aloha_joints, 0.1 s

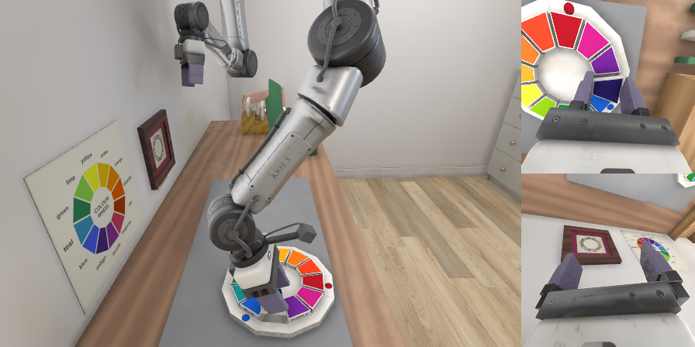R joints -14 8 -31 141 2 -108 43, 260 -88 368, 22 19 -96, 15 96 22, 94. L joints 31 37 -74 48 54 -67 -21, 372 458 72, -31 28 -91, 67 74 0, 43. Torso joints 704. Base. Camera 603 768 514, -49 -74 -45, -82 57 -4
[0.536, 0.639, -1.286, 0.831, 0.945, -1.162, -0.365, 0.46, -0.240, 0.137, -0.539, 2.453, 0.033, -1.885, 0.745, 1.00, 0.704, 0.000, 0.000, 0.000]

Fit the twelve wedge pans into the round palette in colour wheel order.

[0.535, 0.628, -1.285, 0.810, 0.946, -1.154, -0.373, 0.41, -0.240, 0.137, -0.538, 2.453, 0.034, -1.885, 0.745, 1.00, 0.704, 0.000, 0.000, 0.000]
